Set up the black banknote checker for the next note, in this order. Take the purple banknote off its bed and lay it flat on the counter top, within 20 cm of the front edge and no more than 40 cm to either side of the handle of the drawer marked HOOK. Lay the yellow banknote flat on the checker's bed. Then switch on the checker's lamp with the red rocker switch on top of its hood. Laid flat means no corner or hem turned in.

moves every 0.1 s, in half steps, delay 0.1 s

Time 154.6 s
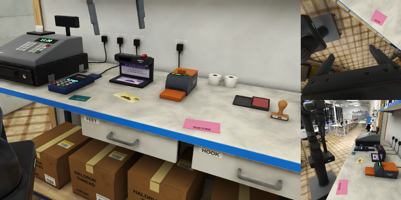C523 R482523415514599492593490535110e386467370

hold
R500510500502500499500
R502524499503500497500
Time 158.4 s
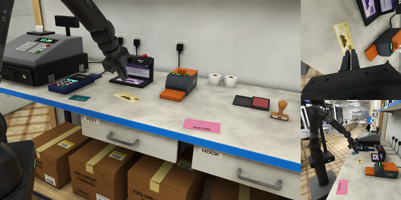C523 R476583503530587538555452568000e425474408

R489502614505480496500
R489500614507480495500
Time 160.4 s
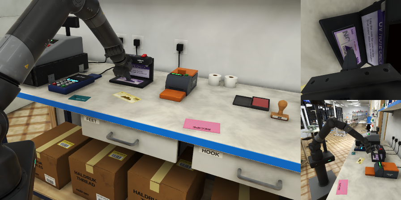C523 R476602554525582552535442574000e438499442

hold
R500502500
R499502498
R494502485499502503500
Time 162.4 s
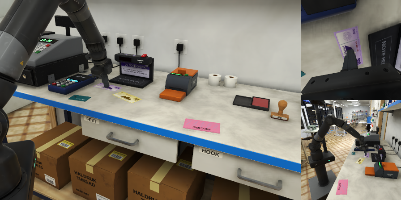C523 R450606536513595527541470586000e431493438

hold
R500494500501500502540
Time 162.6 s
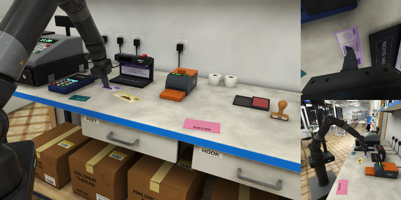C523 R450606536513595527541470586000e431493438

R500486500498500501540
R502474499498500501540
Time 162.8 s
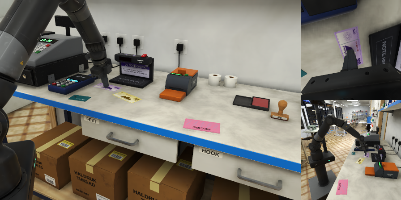C523 R450605536513596526542471586002e432492438

R501470502498500501540
R503476501493502505540
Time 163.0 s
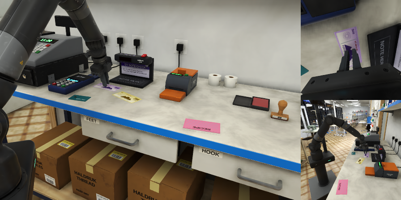C523 R450602536513596526542472586020e432492437

R499488503488502507540
R501498502482502509540
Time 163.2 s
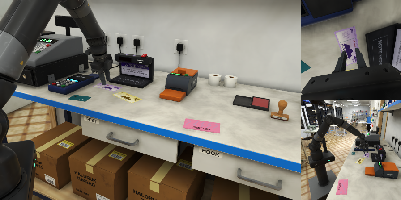C523 R450600536510597521543476587038e433493437

R501504502480502510540
R501510502482502509536
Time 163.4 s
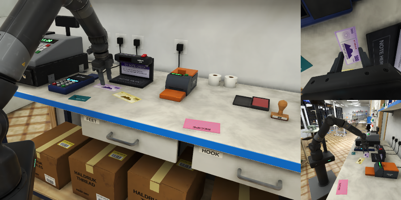C523 R450601536507599514545484588056e435495440

R499512503482502509500
R499512503484502508500
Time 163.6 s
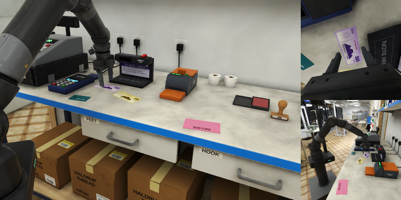C523 R450602537504600508546491589074e436499443

R501514504488502507500
R501518502491502506500
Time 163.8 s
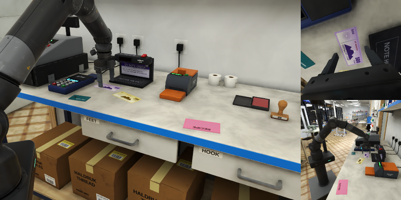C523 R450603537501600503546497589083e437502445

R500520500494502502500
R500518500
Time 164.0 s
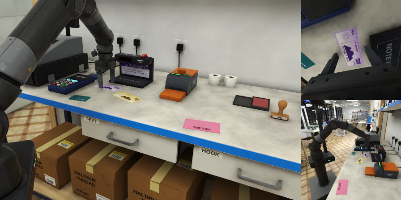C523 R450606537500600501547499588083e438504447

R500512500498500501500
R500508500
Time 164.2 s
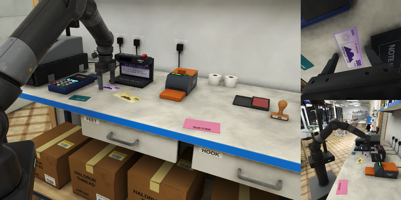C523 R450607537500600500547500588083e438504447

R500504500500500500500
hold
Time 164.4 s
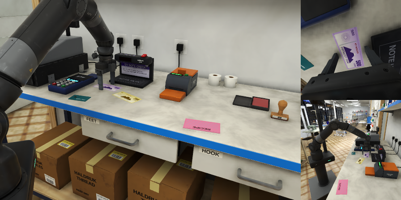C523 R450607537500600500547500588083e438505448

hold
R500502500500500500462
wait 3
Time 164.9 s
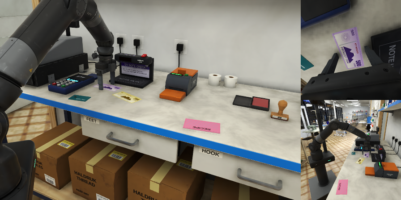C523 R450607537500600500547500588083e438505448

hold
hold
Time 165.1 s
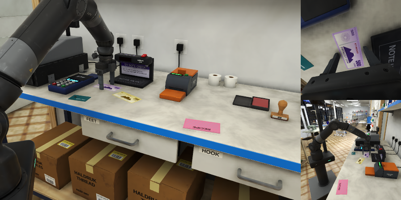C523 R450607537500600500547500588067e438505448

hold
hold
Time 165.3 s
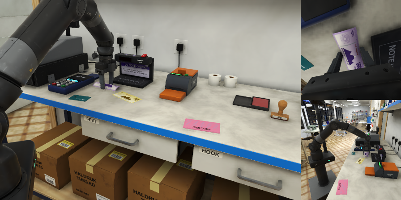C523 R450607537500600500547500588049e438505448

hold
R500498500
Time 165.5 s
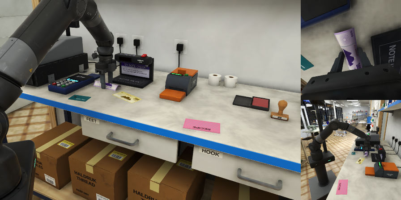C523 R450607537500600500547500588046e438505448

R502486499502500499500
R503470497506502498500
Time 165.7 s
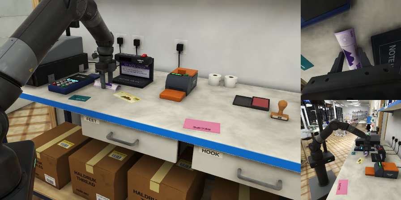C523 R450606537500600500547500588045e438504447

R509460490512506493500
R517460483518510486500
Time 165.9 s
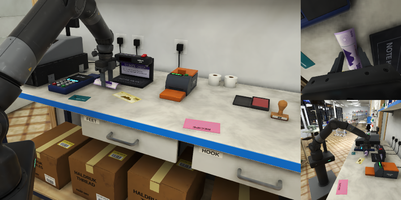C523 R451602536502600504549496587045e437500444

R521468477524512484500
R523476476525514482500
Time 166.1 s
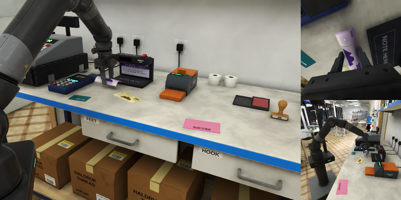C523 R452599535507599510551488585045e436497442

R527482475527514481500
R523482476527514481500
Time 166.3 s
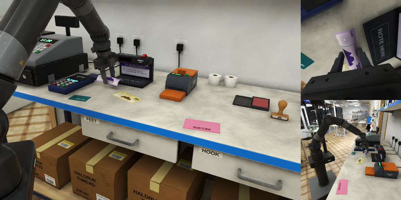C523 R456597531516597521555474579045e431489434

R523482476526512483500
R520484479522512485500
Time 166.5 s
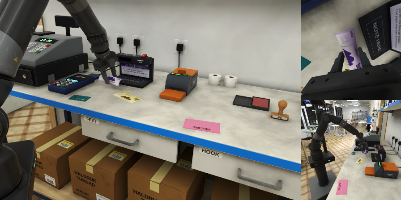C523 R458595529523593529556463574045e426485430

R515488483516508487500
R508490488512506491500
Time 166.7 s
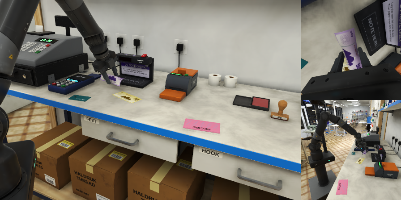C523 R460594527528590534557456569045e423482428

hold
hold
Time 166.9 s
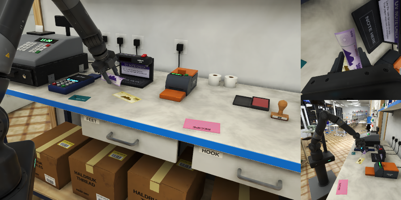C523 R460593526530588536557453567045e421482427

hold
hold
R513498489500506500500
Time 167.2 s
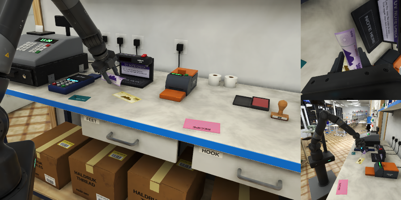C523 R460593526530588536557453567045e421482427

R527496475501512497500
R544494455501522497500
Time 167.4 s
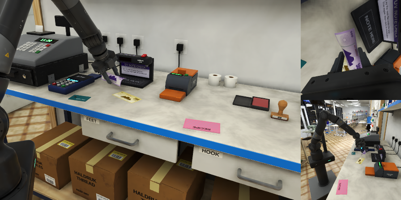C523 R462593525531588535559453566045e420481426

R556494441503530497500
R567492431503534497500
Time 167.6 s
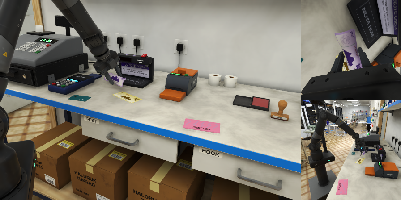C523 R467592520535588533564452560045e419480424

R570492427502536495500
R573494424501536497500
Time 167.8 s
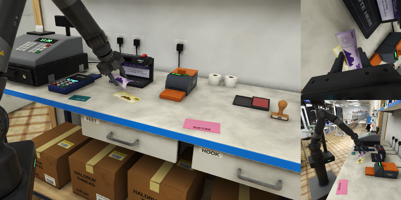C523 R474592512540587529570450551045e418478422

R571494425501536497500
R575496423500538500500
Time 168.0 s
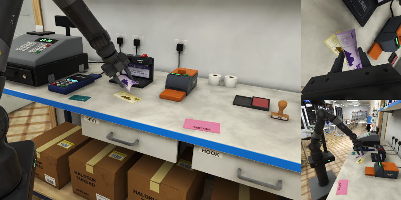C523 R480591506544586526574449544045e418478421

R570498425501538502500
R571500425499538503500
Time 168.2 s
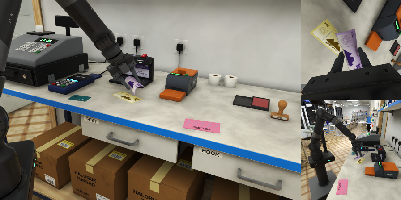C523 R489591496548586518581449530045e419477419

R570502427498536505500
R571502429498536505500
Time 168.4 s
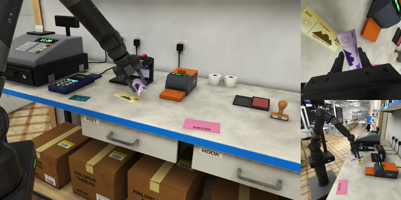C523 R497591489549587511585450519045e421477419

R568504428498536507500
R565510431499536509500
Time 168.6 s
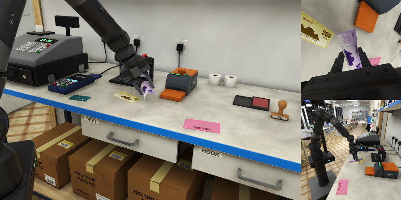C523 R504591481548588505587452508045e424478419

R566516433500534511500
R556524441501528513500
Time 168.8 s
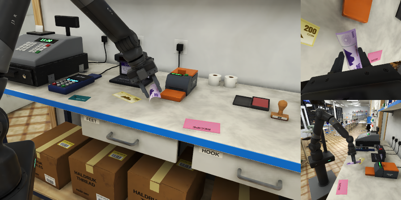C523 R511592474545590499589455496045e428479419

R549530449502522516500
R538534461502518516500
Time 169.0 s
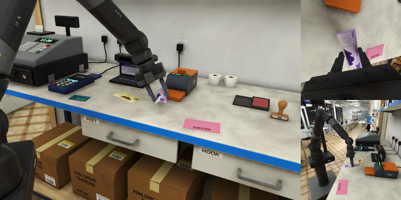C523 R515594469541591495590459489045e431480419

R531536469502514516500
R523532476503510514500
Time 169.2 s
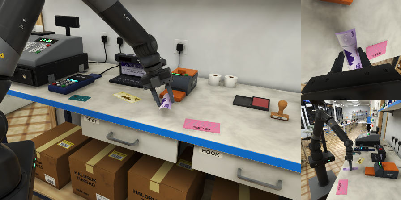C523 R520599464534594493592466481045e439483418

R518526480503506512500
R511512489
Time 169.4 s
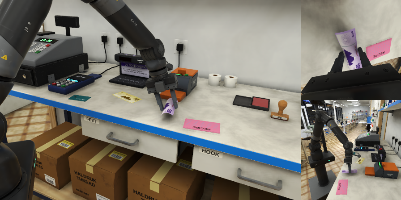C523 R523602462529596493593470478045e442485418

hold
R498500501500500500500
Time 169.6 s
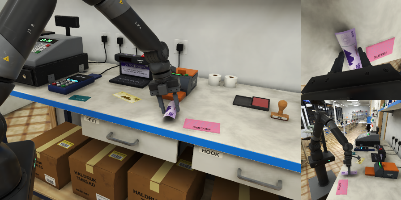C523 R524603461527596493593472478045e443485418

hold
R500500500
hold
